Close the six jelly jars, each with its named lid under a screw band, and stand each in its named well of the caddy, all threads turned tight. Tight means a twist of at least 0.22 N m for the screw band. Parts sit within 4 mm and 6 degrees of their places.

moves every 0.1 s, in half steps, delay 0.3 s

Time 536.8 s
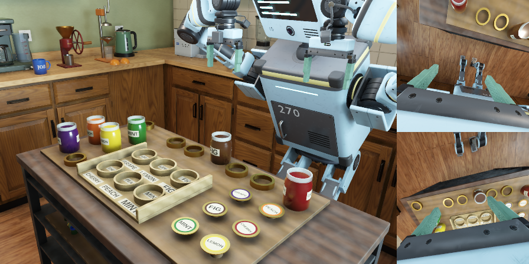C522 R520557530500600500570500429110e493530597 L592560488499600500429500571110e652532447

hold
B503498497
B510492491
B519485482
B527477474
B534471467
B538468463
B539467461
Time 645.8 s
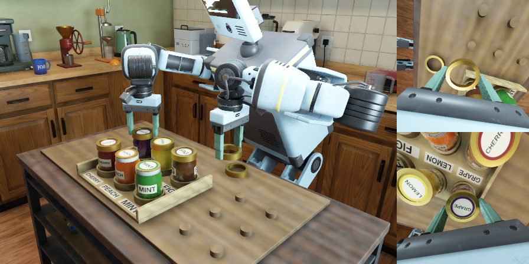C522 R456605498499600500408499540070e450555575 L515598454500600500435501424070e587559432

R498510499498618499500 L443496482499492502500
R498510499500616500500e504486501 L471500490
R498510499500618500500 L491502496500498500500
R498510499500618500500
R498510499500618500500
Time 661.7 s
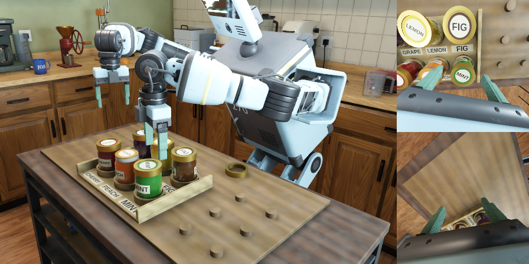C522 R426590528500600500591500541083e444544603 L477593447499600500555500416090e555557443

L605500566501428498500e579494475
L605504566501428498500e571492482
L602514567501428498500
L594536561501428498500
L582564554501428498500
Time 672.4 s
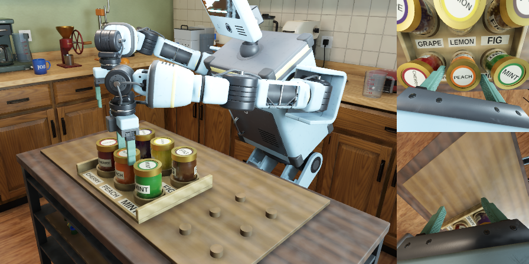C522 R426590528500600500591500541083e444544603 L451606458500600500564500424081e527561467

L500494500500396500479
L500498500500436500500
hold
L500500500
L502502501500508500500
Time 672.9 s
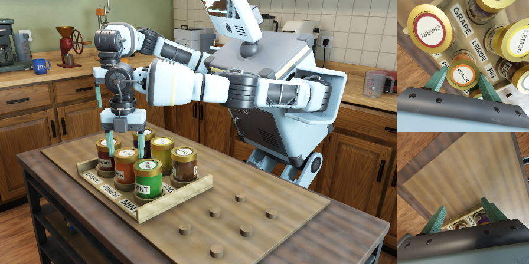C522 R426590528500600500591500541083e444544603 L451605458500600500600500504070e527560467

L503508502500546500500e502496497
L505514503501590498500e503502495
L504518505499610497500e499508497
L504520505499614497500e498510496
L505520503502614497500e501512496
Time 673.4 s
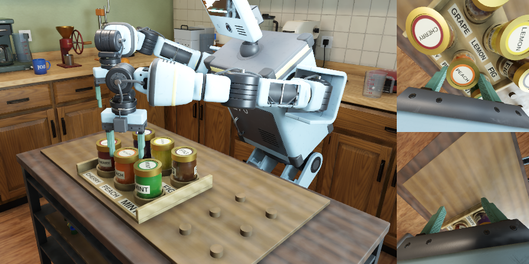C522 R426590528500600500591500541083e444544603 L451605458499600500596501472070e528559466

L504520501502608497500e499512497
L503520502499570497500
L503520502501528498500
hold
hold
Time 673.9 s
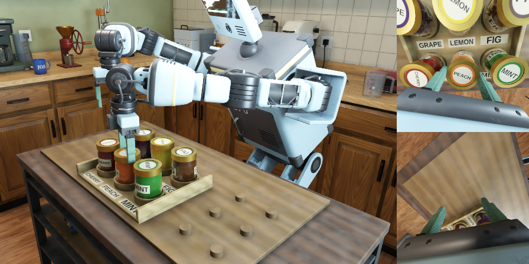C522 R426590529500600500591500541083e444544603 L451605458499600499538500407070e528560466

L498502499500500500500
hold
hold
hold
L501502498500500500516
hold
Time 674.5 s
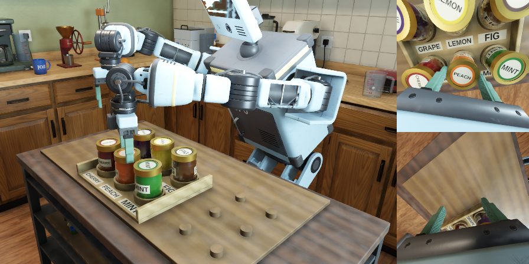C522 R426590528500600500591500541083e444544603 L451605458499600499537500407070e528560466

hold
hold
hold
hold
hold
hold
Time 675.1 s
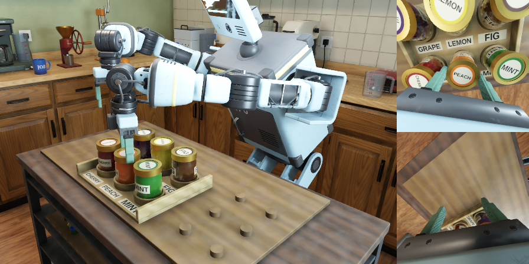C522 R426590528500600500591500541083e444544603 L451605458499600499537500407081e528560465

L499498502
L502482501501506498500
L506464499
L521454483501498498497
L542452458501490498497
L564462434500484500500
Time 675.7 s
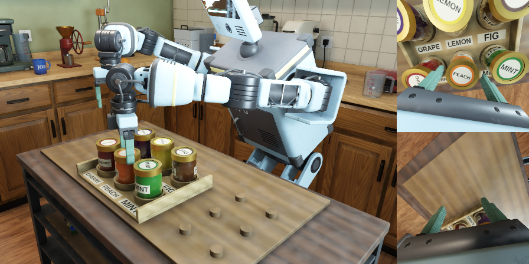C522 R426590528500600500591500541083e444544603 L452601458500600500534500406086e528558466

L581480417500478500500e578484424
L588488409500474500500e583490428
L587490411500474500500e581496438
L587490411501474498500e576500449
L587490411501474498500e572498459
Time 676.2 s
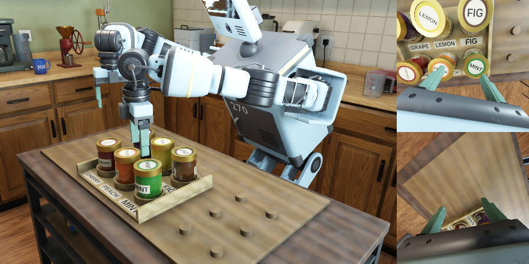C522 R426590528500600500591500541083e444544603 L467593442500600500547500412083e545554450

L583492413500474500500e566500464
L575492422500474500500e558500473
L559492438498478499500e543500482
L542496458498484499500e528496490
L521498478e515498495
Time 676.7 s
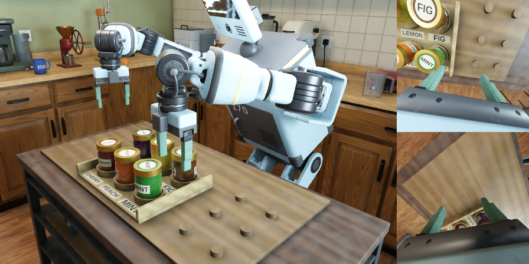C522 R426590528500600500591500541083e444544603 L491590418500600500568501426083e564553439

L507498493500498500500
hold
hold
hold
hold
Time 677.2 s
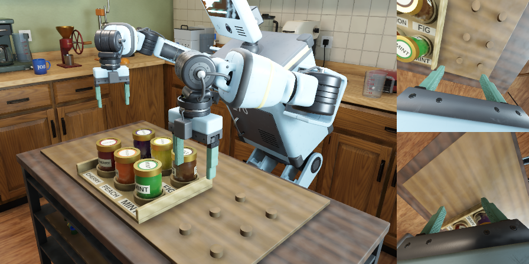C522 R426590528500600500591500541083e444544603 L499589410500600500575500434083e568553437

hold
hold
hold
hold
hold
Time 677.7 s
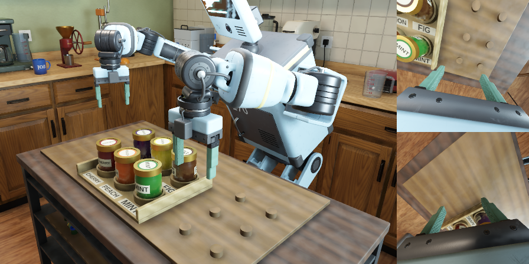C522 R426590528500600500591500541083e444544603 L499589410500600500575500433083e568553438

hold
hold
hold
hold
hold
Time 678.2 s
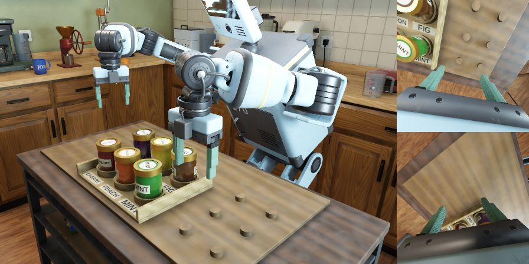C522 R426590528500600500591500541083e444544603 L499589410500600500575500433083e568553438

done
